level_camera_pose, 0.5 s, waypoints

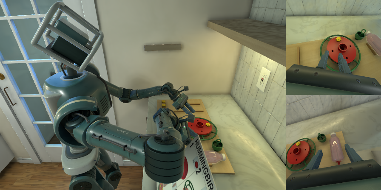R 208 552 515, 73 68 -4, -7 1 -100, 72. L 261 597 789, 66 63 -41, -53 1 -85, 31. Base. Camera 687, -3 50 87, 100 6 0
R552638379573568496493501400072 L565649447566563459447501415031 B500500500

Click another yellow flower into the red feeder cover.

R552638379573568495493501400072 L533652475571563468459500409031
